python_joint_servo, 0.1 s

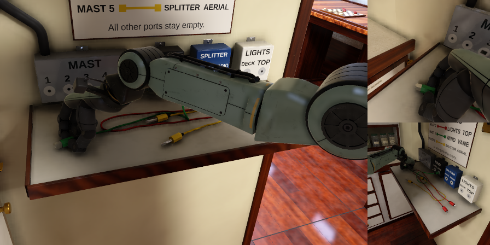R joints -18 28 62 9 -48 24, 742 289 -4, 1 41 -91, 100 -1 0, 2, tips 23 40 127, 25 69 129, 8 52 86, -14 48 77. Torso joints 760. Camera 160 463 415, 65 -55 -52, -62 -79 6
arm.servo_j([-0.322, 0.493, 1.081, 0.149, -0.833, 0.420])
arm.gripper.move(0.002)
arm.move_thumb(0.023, 0.040, 0.127)
arm.move_index(0.025, 0.069, 0.129)
arm.move_middle(0.008, 0.052, 0.086)
arm.move_ring(-0.014, 0.048, 0.077)
torso.move(0.760)

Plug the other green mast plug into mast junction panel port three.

arm.servo_j([-0.321, 0.493, 1.077, 0.150, -0.830, 0.418])
arm.gripper.move(0.000)
arm.move_thumb(0.024, 0.056, 0.121)
arm.move_index(0.027, 0.054, 0.122)
arm.move_middle(0.008, 0.052, 0.083)
arm.move_ring(-0.014, 0.048, 0.073)
